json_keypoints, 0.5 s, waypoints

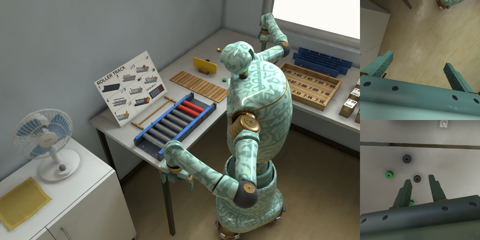R -62 -732 944, -1 0 -100, 28 96 0, 37. L 362 443 967, 1 -1 -100, -97 25 -1, 110. Base. Camera 196 1128 1998, 14 -71 -69, -99 -14 -5
{"right": {"points": [-61.3, -732.1, 1063.8, -69.9, -759.2, 943.7, -54.1, -704.4, 943.8]}, "left": {"points": [360.7, 444.1, 1087.4, 298.9, 459.5, 966.7, 424.7, 426.9, 968.2]}, "base": [0.0, 0.0, 0.000]}

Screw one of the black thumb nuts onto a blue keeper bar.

{"right": {"points": [-107.1, -762.9, 991.7, -124.6, -787.6, 872.2, -95.4, -738.6, 871.4]}, "left": {"points": [360.0, 443.3, 1087.1, 298.7, 459.5, 966.2, 424.4, 426.4, 968.0]}, "base": [0.0, 0.2, 0.000]}
